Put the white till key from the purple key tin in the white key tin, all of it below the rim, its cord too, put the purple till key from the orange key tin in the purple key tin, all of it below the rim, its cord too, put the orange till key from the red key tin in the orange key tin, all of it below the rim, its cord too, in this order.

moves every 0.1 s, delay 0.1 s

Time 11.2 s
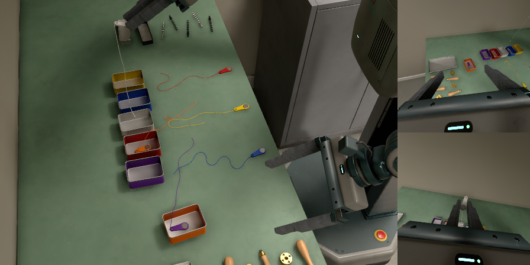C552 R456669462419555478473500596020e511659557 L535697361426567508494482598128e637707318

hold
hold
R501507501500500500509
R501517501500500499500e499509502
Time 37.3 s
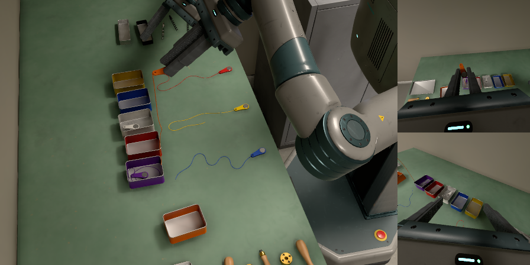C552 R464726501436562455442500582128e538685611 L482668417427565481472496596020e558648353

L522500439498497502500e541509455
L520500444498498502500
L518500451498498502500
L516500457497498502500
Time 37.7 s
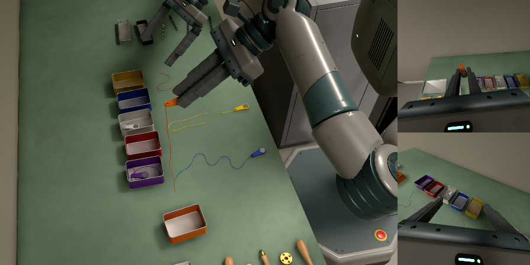C552 R464726501436562455442500582128e538686611 L488668398425563478469497595020e570650341

L513500464497498502500
L511500471497498502500
L508500478498498502500
L507500484499498502500
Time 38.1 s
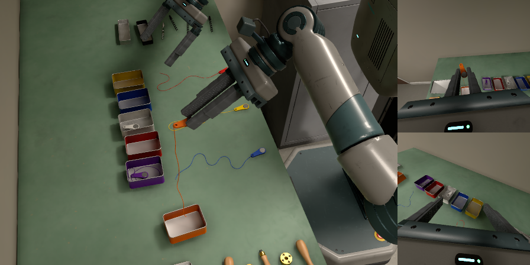C552 R464726501436562455442500582128e538686611 L493668386424560474467500594020e580653332

L504500491
hold
hold
hold
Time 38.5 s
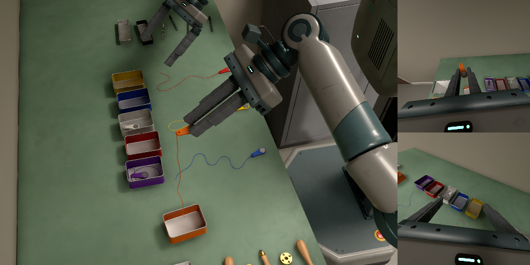C552 R464726501436562455442500582128e538686611 L494668383424559473466500594020e583655330

L502499500
hold
hold
hold
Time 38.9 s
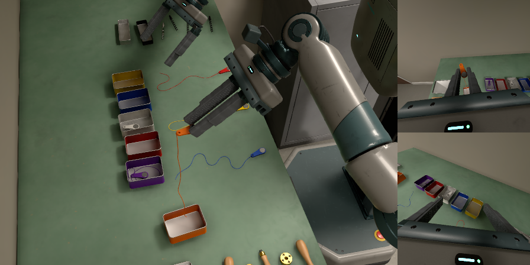C552 R464726501436562455442500582128e538686611 L494668383424559473466500594020e583655330

L501506500500500500509
L501516500
L501531500500500499500e501513497
L501543500
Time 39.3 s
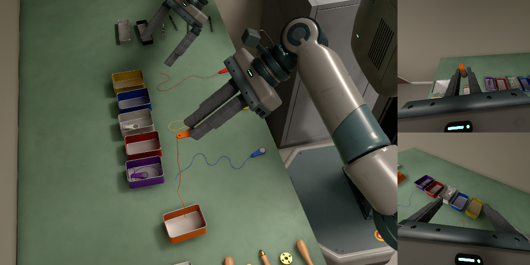C552 R464726501436562455442500582128e538686611 L494672383424559473466500594021e583656330

L501552500500500499500
L501557500501500498500
L501560500
L501560500501501498500e503530496
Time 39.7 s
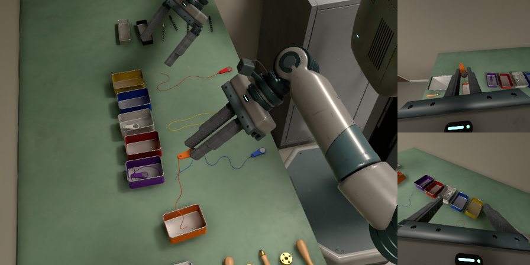C552 R464726501436562455442500582128e538685611 L494693382425561473466500594021e584667328

L501560500e502530498
Re499500499 L501559500e502528498
L501560500501500498500
L500558499
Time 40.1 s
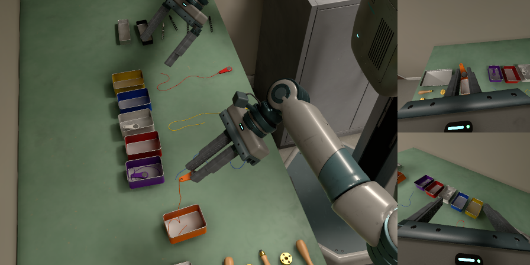C552 R464726501436562455442500582128e538685611 L493715382426562474466500594021e585677327

L499558498501500498500
L497557496500500498500e501527502
L494555494501500498500e500525504
L492553493501500498500e500521503
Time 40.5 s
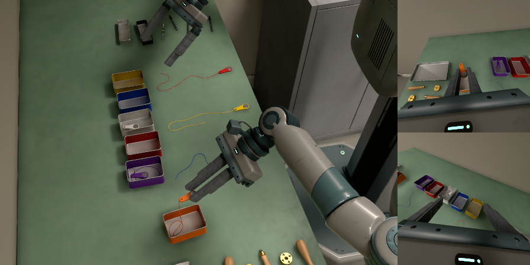C552 R464726501436562455442500582128e538685611 L492735381428564474466500594021e586687327

L492552493501500498500
L492549494501501498500
L495544496
L496538497
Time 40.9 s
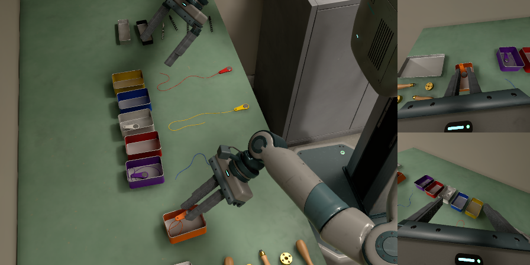C552 R464726501436562455442500582128e538685611 L489753379430567475466500594021e586695328

L495532498500500500500
L493526497
L494518497e495507505
L497512499
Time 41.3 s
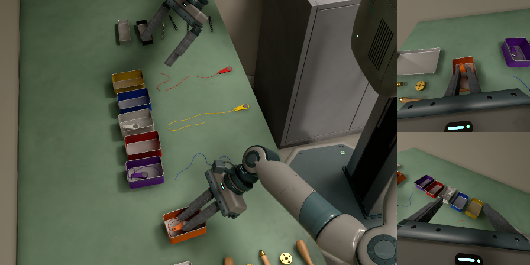C552 R464726501436562455442500582128e538685611 L486764378430567475466500594021e586700330

hold
hold
L501500500
L501500500
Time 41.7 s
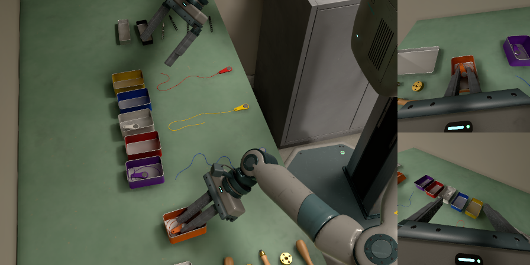C552 R464726501436562455442500582128e538685611 L486765378430567475466500594021e585700330

hold
L501500500500500500510
L501500500500500500506
hold
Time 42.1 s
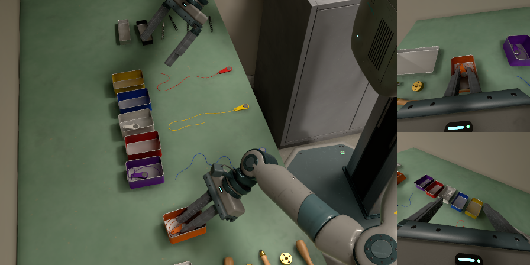C552 R464726501436562455442500582128e538685611 L486765378430567475466500594028e585700330

L501499500
L501497500
L501491500
L501481500
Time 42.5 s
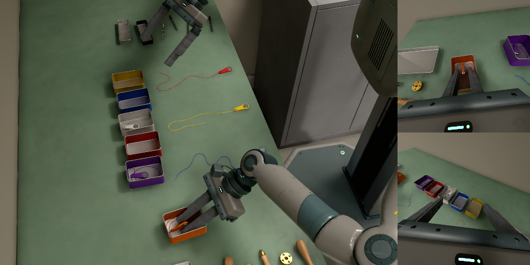C552 R464726501436562455442500582128e538685611 L486765378430567475466500594027e585700330

L501467501
L502454501500500500503e498478496
L507444502499501501500e502474493
L513438504499502502500e506471491
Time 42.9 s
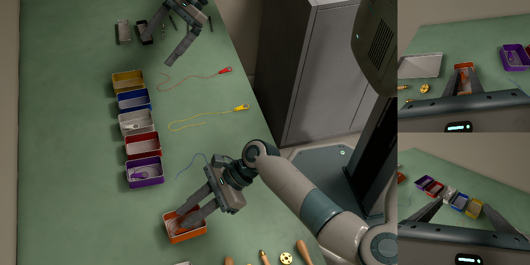C552 R464726501436562455442500582128e538685611 L487751378430566475467500594030e586693328

L520436506499503504500e510473491
L524437507499503504540e512473490
L524442507499503504540e512476491
L521448507498503504540e510478492
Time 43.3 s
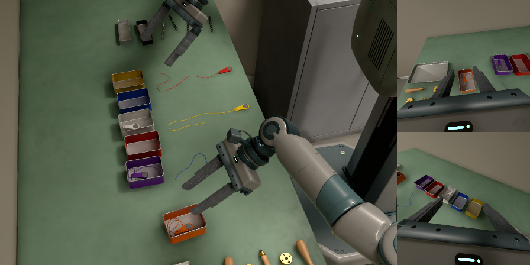C552 R464726501436562455442500582128e538685611 L494729380426563477470500595070e590684324

L516461506499503503540
L512472503499502502540
L507485502500501501530
L504493501
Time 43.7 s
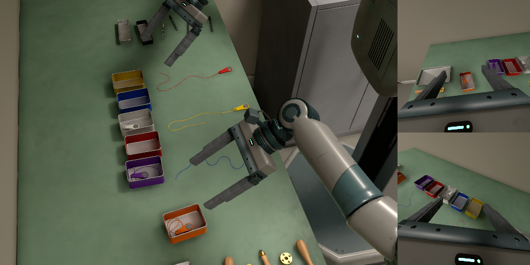C552 R464726501436562455442500582128e538685611 L499718382423560479473500596128e593679323

hold
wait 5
L500499501
hold
hold
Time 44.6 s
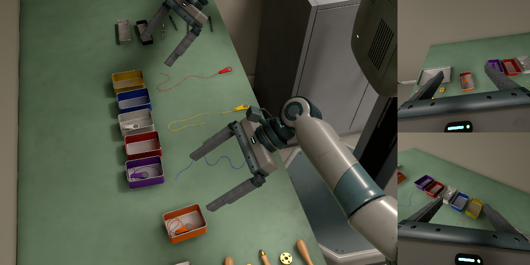C552 R464726501436562455442500582128e538685611 L498717382423560479473500596128e593679323

hold
hold
hold
hold
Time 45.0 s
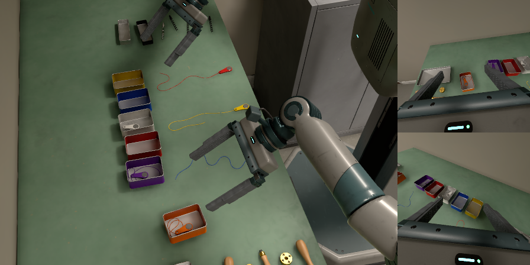C552 R464726501436562455442500582128e538685611 L498717382423560479473500596128e593679323

hold
hold
hold
hold
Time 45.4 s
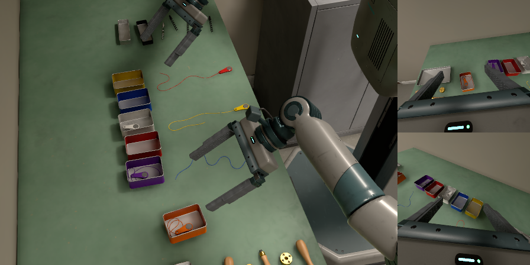C552 R464726501436562455442500582128e538685611 L498717382423560479473500596128e593679323

done
